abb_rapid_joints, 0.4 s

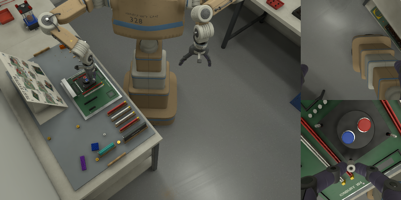R joints 92 53 -115 119 -68 -10 -26, 305 -331 80, 0 0 -100, -100 1 0, 7, tips 0 -12 146, 0 11 146. L joints 143 28 -124 105 -73 42 -110, 369 255 360, 0 0 -100, 0 -100 0, 126, tips 0 75 146, 0 -74 147. Torso joints 557. Base. Camera 1130 63 1388, -47 -2 -88, -4 100 0
T_ROB_R: MoveAbsJ [92.0,52.6,-114.9,118.8,-68.4,-10.5,-25.5], vmax, fine, tool0;
T_ROB_R: g_MoveTo 7.3;
T_ROB_R: Set_thumb [0.0,-12.4,145.9];
T_ROB_R: Set_index [0.0,11.5,146.0];
T_ROB_L: MoveAbsJ [143.2,27.8,-124.3,105.1,-72.8,41.9,-110.4], vmax, fine, tool0;
T_ROB_L: g_MoveTo 126.1;
T_ROB_L: Set_thumb [0.0,74.6,146.0];
T_ROB_L: Set_index [0.0,-74.0,146.6];
Set_torso [556.7];
Set_base [0.0,0.0,0.0];

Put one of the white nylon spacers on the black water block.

T_ROB_R: MoveAbsJ [90.4,52.2,-115.3,117.6,-67.1,-11.6,-26.5], vmax, fine, tool0;
T_ROB_R: g_MoveTo 0.0;
T_ROB_R: Set_thumb [0.0,-6.6,143.8];
T_ROB_R: Set_index [0.0,4.1,142.7];
Set_base [0.0,-0.1,0.0];
